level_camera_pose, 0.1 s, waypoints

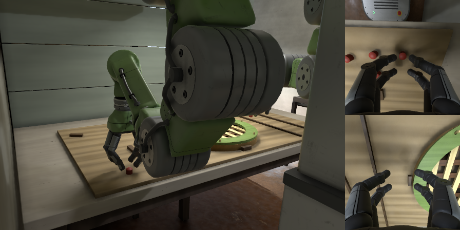R 366 256 1071, 0 100 0, -85 0 -52, 52, tips 18 -34 146, 18 34 147, -18 35 146, -18 -34 147. L -118 310 668, 0 100 0, -85 0 -52, 25, tips 19 20 147, 18 -20 147, -18 -20 147, -18 20 146. Base. Camera 350, 1 25 97, 100 -3 0
R591564518500600500415500448052t500500500i500500500m500500500r500500500 L470578417500600500415500448025t500500500i500500500m500500500r500500500 B500500500

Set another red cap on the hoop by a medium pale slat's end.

R591564518500600500416500446053i500501500 L471580417500600500415500447025i500499500m500501500
